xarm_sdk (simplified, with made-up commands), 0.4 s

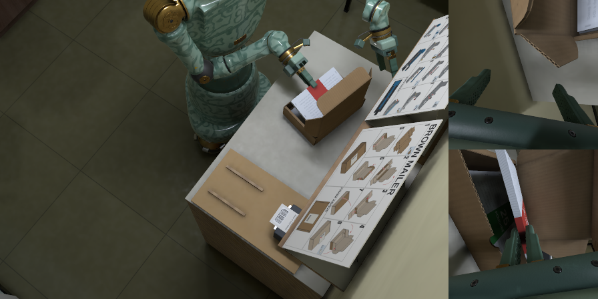R 466 86 103, 96 6 -28, 28 0 96, 10. L 624 270 215, 69 -16 -70, -63 33 -70, 100. Base. Camera 1003 -632 1725, -31 18 -93, 61 79 -5
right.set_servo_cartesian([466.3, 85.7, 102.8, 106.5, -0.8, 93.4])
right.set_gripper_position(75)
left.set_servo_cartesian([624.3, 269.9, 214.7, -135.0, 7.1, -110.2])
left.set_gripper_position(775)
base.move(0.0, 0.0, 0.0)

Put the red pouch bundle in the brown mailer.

right.set_servo_cartesian([480.1, 86.6, 90.5, 114.1, -1.1, 93.4])
right.set_gripper_position(191)
left.set_servo_cartesian([624.2, 270.0, 214.8, -135.0, 7.1, -110.2])
